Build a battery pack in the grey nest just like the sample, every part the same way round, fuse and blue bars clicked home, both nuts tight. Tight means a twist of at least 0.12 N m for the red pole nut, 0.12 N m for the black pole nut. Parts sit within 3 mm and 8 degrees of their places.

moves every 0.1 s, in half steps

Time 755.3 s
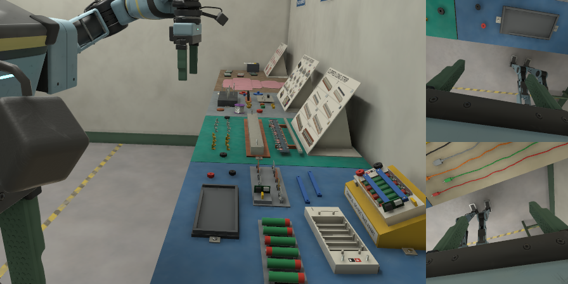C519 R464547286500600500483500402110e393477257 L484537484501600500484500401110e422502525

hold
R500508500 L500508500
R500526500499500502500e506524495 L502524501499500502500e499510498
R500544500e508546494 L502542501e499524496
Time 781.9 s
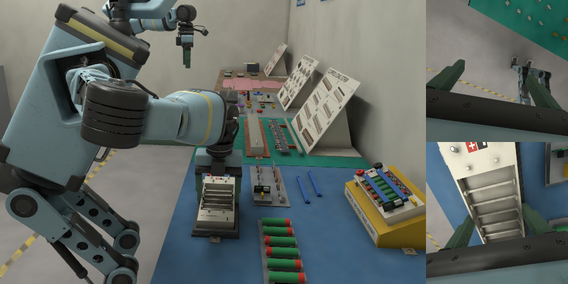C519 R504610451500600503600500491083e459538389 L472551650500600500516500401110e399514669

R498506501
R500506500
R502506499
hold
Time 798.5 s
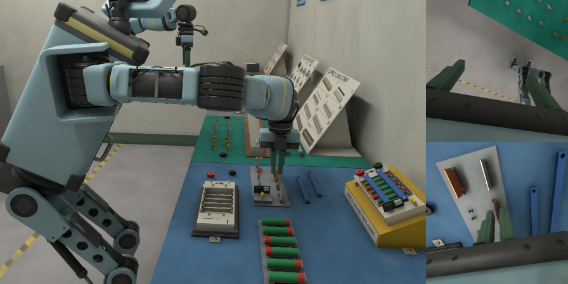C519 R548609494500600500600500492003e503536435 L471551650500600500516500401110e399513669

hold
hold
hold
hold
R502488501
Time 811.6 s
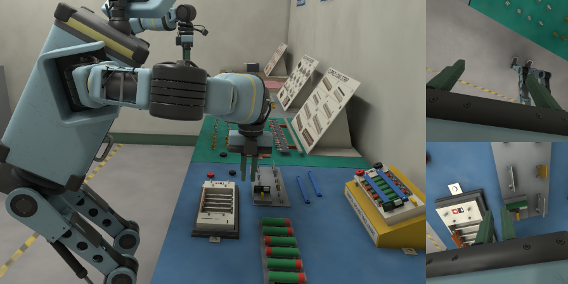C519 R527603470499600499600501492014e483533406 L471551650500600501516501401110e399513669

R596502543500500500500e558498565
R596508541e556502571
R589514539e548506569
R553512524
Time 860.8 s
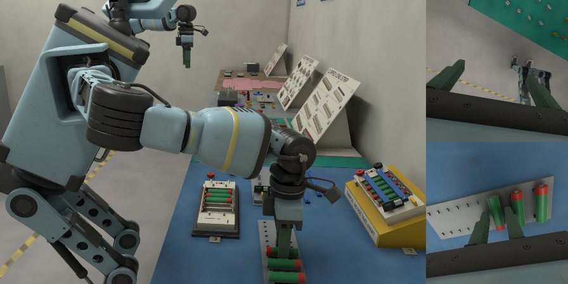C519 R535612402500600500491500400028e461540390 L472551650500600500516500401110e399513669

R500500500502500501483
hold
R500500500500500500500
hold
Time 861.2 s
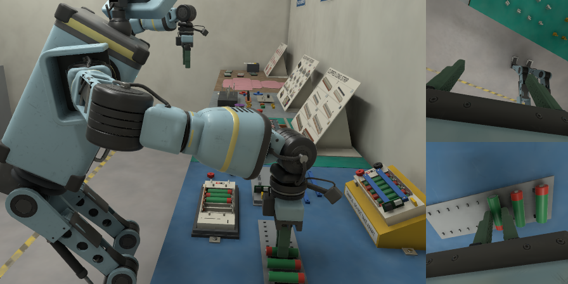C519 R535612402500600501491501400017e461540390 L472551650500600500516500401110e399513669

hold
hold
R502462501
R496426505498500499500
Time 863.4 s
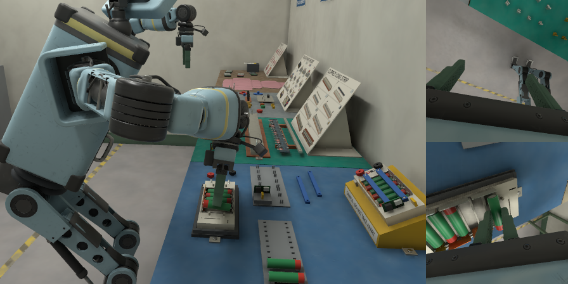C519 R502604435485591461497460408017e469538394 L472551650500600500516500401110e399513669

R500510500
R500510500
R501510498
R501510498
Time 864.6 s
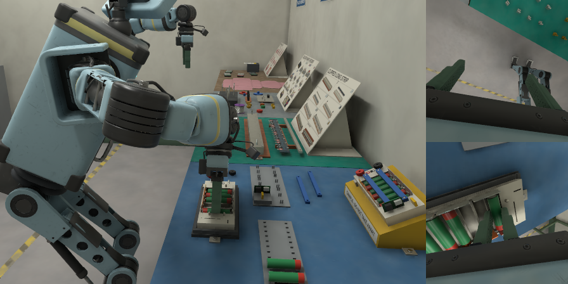C519 R502609435496591459492459409017e467539393 L472551650500600500516500401110e399513669

R500502500500500500510
R500502500500500500504
R500502500
hold
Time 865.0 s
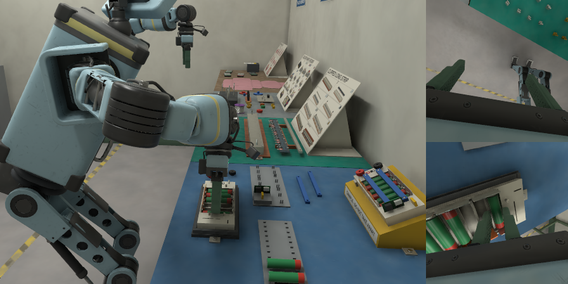C519 R502609435496591459492459409021e467539393 L471551650500600500516500401110e399513669

hold
hold
R501474498
R504450493502500499500
R526454468509500498500
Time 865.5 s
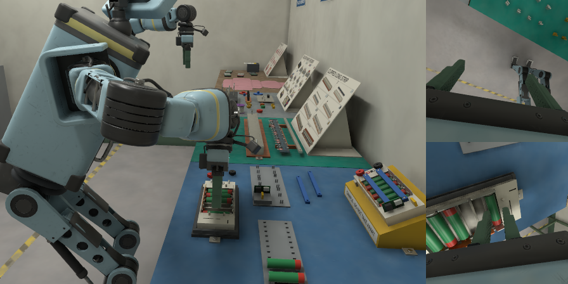C519 R503604434496592460492460409021e465538392 L472551650500600500516500401110e399513669

R548476437517500499507
R561492420523500499500
R565498417523500499500
R565500417521500498500
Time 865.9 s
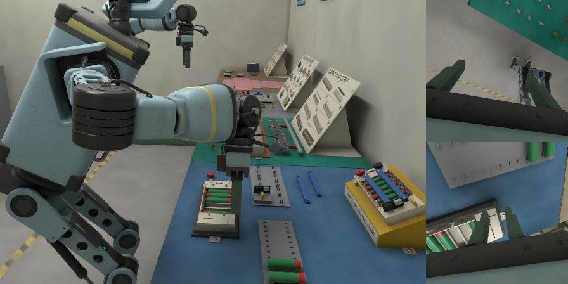C519 R514601419497597475491475404028e455539387 L471551650500600500516500401110e399513669

R565502417521498498500
R565504417524498497500
R564508419524500497500
R558530425521500498500
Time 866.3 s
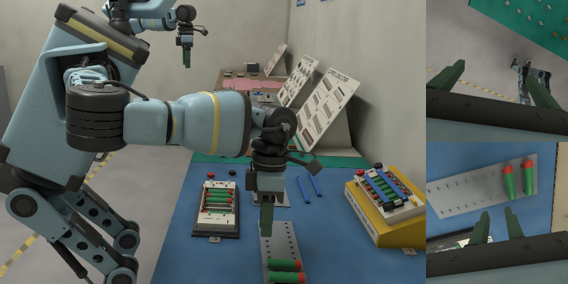C519 R528601401499600493491492401028e454539387 L471551650500600500516500401110e399513669

R548550437517500499500e534500512
R527538464509500498500e524498509
R512514489
hold
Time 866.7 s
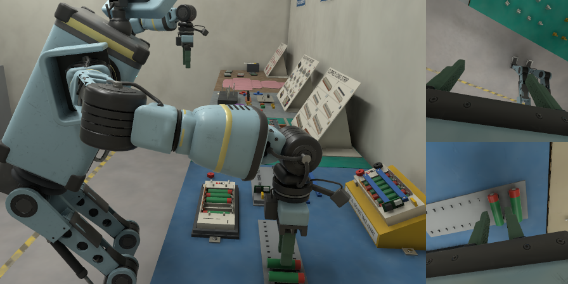C519 R534608392500600501491501400028e459539389 L472551650500600500516500401110e399513669

hold
hold
hold
R500514500
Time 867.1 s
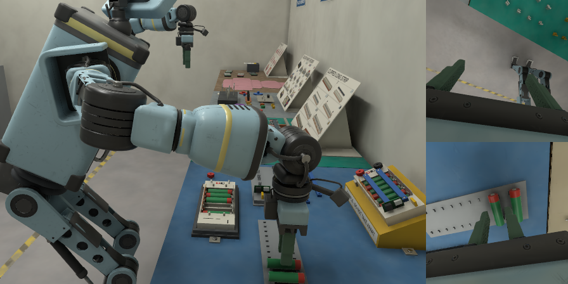C519 R534609392500600501491501400028e459539389 L472551650500600500516500401110e399513669

R500526500499500502500
R500520500
R500508500
hold
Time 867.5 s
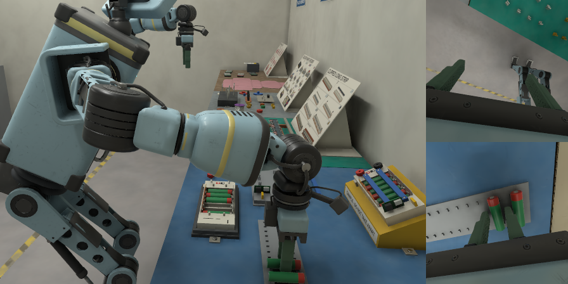C519 R534612392499600500491500400028e460540389 L472551650500600500516500401110e399513669

hold
R500498500502500501483
hold
hold
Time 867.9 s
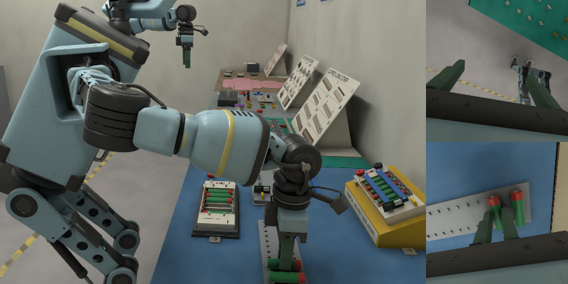C519 R534612393499600501491501400018e460540389 L472551650500600500516500401110e399513669

R500502500
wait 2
R500474500
R496446505498500499500
R480432532495500496500
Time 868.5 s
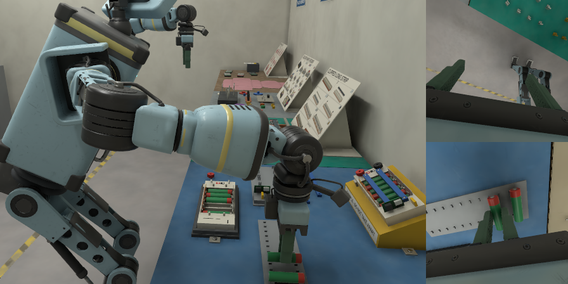C519 R534606393499600501491501400017e459539389 L472551650500600500516500401110e399513669

R461438559489500495500
R449462581485500495500
R442486589485502495500
R441498593485502495500
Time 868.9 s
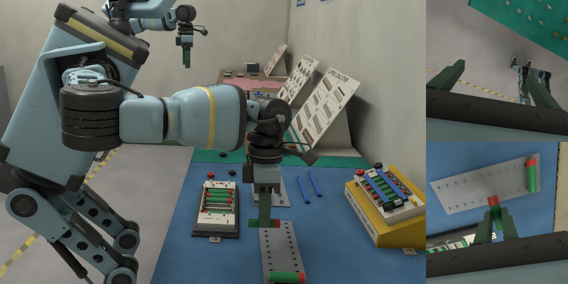C519 R524598409503599490491491401017e451539386 L471551650500600500516500401110e399513669

R439500592485500495500
R438500594487500496500
R438500594487500496500
R439500592485500495500e543490515
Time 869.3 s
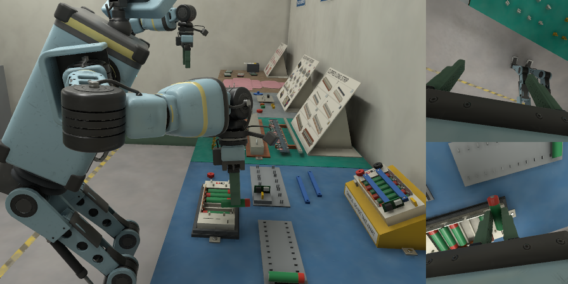C519 R511598429507597479490479403017e453539387 L471551650500600500516500401110e399513669

R443504585485502493500e556486523
R465524554e542494519
R488544519
R499534502
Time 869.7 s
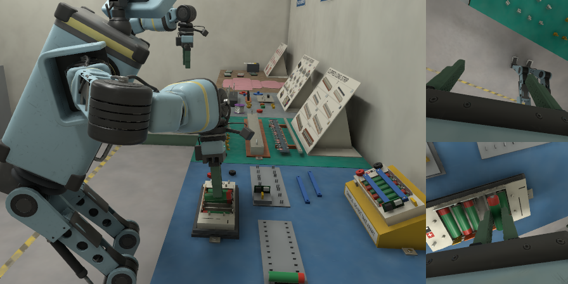C519 R504603441509595472488473405017e461538390 L472552650500600500516500401110e399513669

hold
hold
hold
R501500498
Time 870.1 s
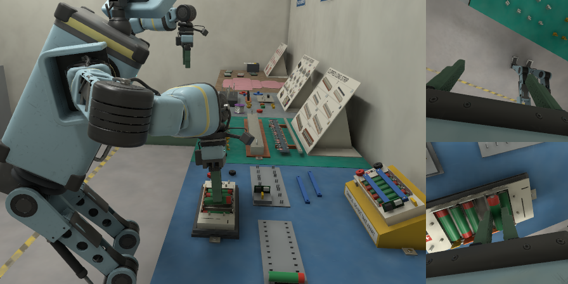C519 R504604441509596472488473404017e461538390 L471551650500600500516500401110e399513669

hold
R501504498
R501510498
R501512498
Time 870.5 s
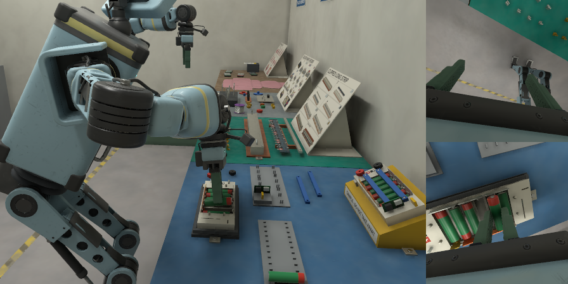C519 R504605440509596472488473404017e461539390 L471551650500600500516500401110e399513669

R500510500
R498510501
R498510501
R498510499501500504500
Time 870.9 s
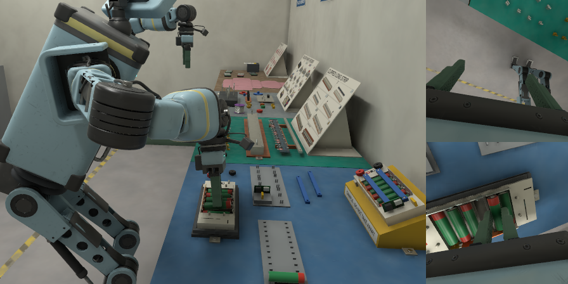C519 R503607440509596472488473404017e462539390 L472551650500600500516500401110e399513669

R500508500501500511500
R500508500500500515500
R502510501499500516500
R502508501500500513500
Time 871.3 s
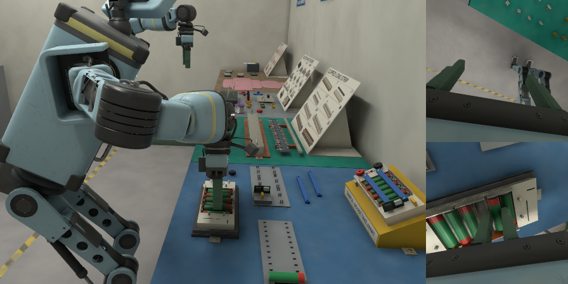C519 R504609440500596472491472404017e465539392 L472551650500600500516500401110e399513669

R500502500
hold
hold
hold
R500502500500500500510
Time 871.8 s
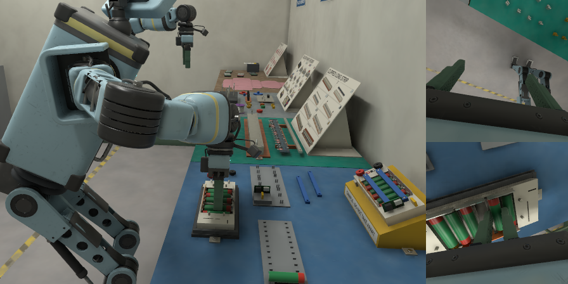C519 R504610440498596473491473404017e465539392 L471551650500600500516500401110e399513669

R500502500500500500504
hold
hold
hold
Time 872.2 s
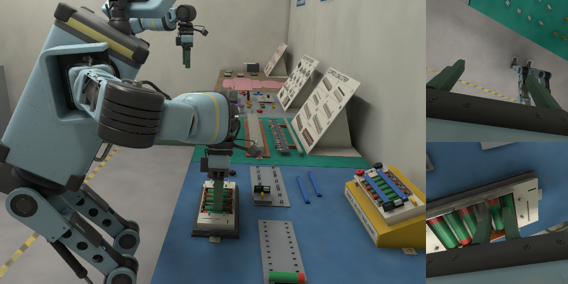C519 R504610440497596473491473404021e465539392 L471551650500600500516500401110e399513669

hold
R501484498
R504468493
R519460466504500499500
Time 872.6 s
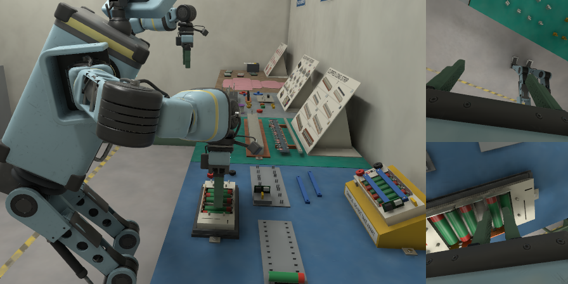C519 R504606440497596473492473404021e464539391 L472551650500600500516500401110e399513669

R537464434508500500507
R545480413513500500500
R550494409513500500500
R551500407513500500500
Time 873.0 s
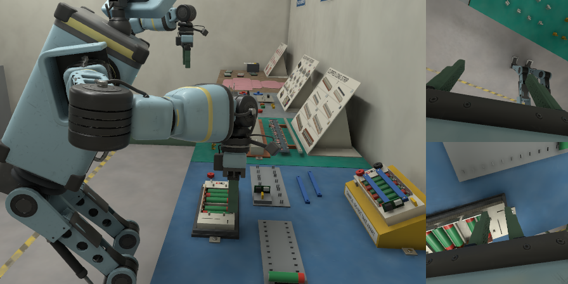C519 R512601423498598481491481402028e453539387 L471551650500600500516500401110e399513669

R551500407513500500500
R549500406513500500500
R549502406511500497500
R551502407511500497500
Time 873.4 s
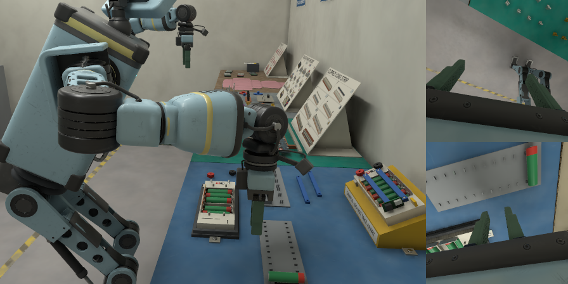C519 R523602403498600491491491401028e451539386 L471551650500600500516500401110e399513669

R550506409513500500500
R546526416511500499500e534496512 Le498500499
R538544428509500498500e537498515
R523532457
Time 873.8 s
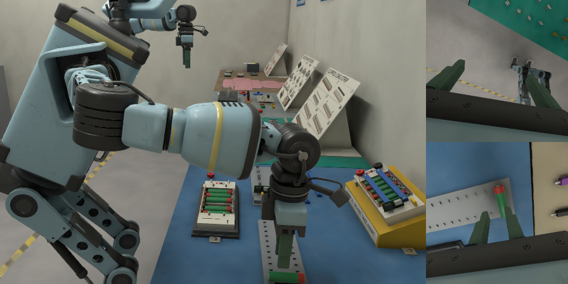C519 R532606385499600500491500400028e457539388 L472551650500600500516500401110e399513669

R508514486
hold
R499500502
hold
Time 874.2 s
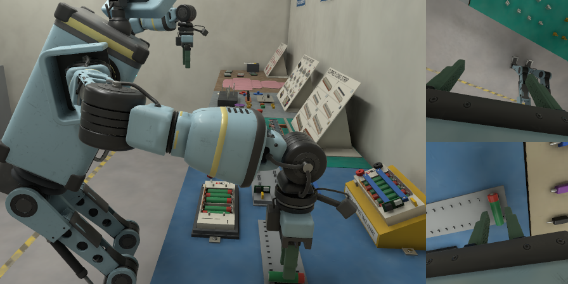C519 R533608383499600500491500400028e458539389 L471551650500600500516500401110e399513669

hold
R499514502
R499526502501500502500
R500520500
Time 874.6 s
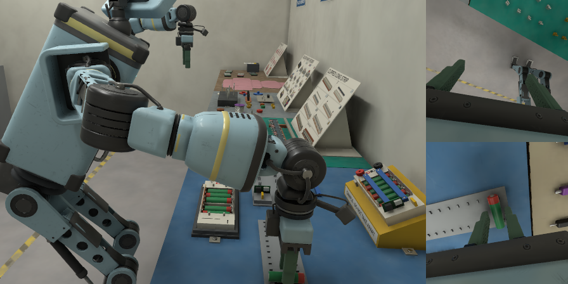C519 R533612383498600501491501400028e459540389 L471551650500600500516500401110e399513669

hold
R500500500
R499500502500500500483
hold
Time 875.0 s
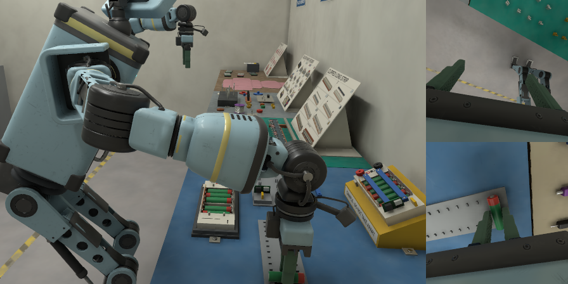C519 R533612383498600501491501400018e460540389 L471551650500600500516500401110e399513669

hold
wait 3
R500492500
R499482504500494500500
R491458524499464498500
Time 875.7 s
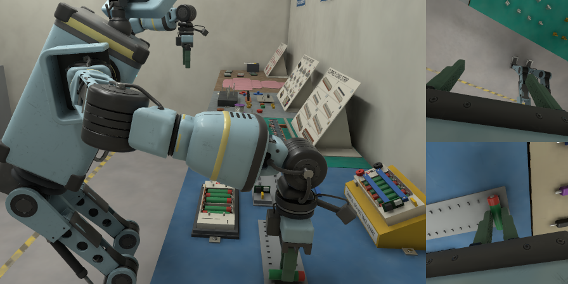C519 R533610383498600501493501400017e459540389 L472551650500600500516500401110e399513669

R478440546499434498500
R473444557501418496500
R472460558502416499500
R474480559502416499500
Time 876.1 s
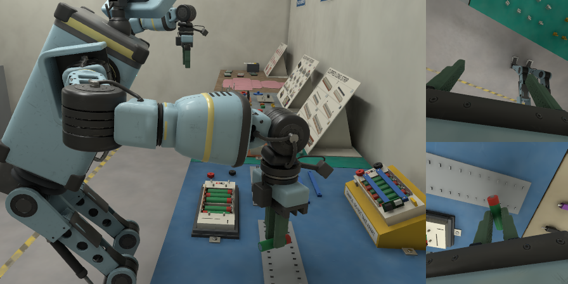C519 R528599394501600500546500411017e452539386 L471551650500600500516500401110e399513669

R474494559502416499500
R471500560504416499500
R471500560504416499500
R472500558504416499500
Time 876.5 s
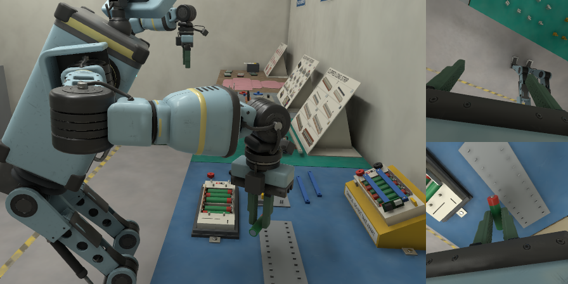C519 R522598407501600503589500455017e448539385 L471551650500600500516500401110e399513669

R472500558504416501500
R470500558504416501500
R470500558504416501500
R470500558504416501500
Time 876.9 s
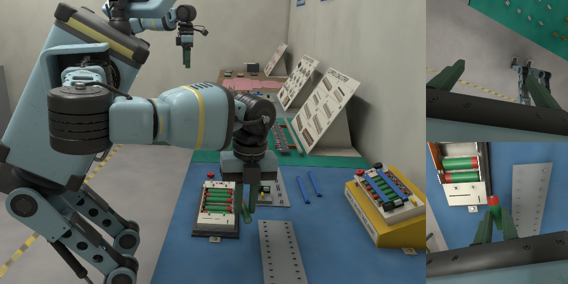C519 R516598420498600506599501517017e447539385 L472551650500600500516500401110e399513669

R471500560504416501500
R472500558504416501500
R470500558503416503500
R471500556503416505500e525490507 Le500502500
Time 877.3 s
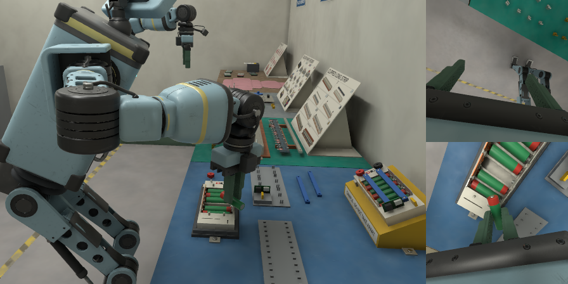C519 R510598432494600505570500571017e451540386 L472551650500600500516500401110e399513669

R471500556503416505500
R470504558503414503500
R469516553501420504500
R482526532501452502500
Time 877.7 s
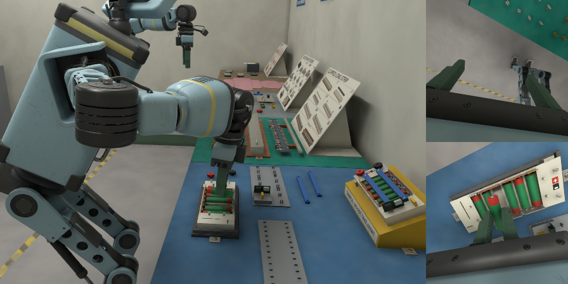C519 R504600444489599501516501599017e458538388 L471551650500600500516500401110e399513669

R495532511502482501500
R500522500
hold
hold
hold
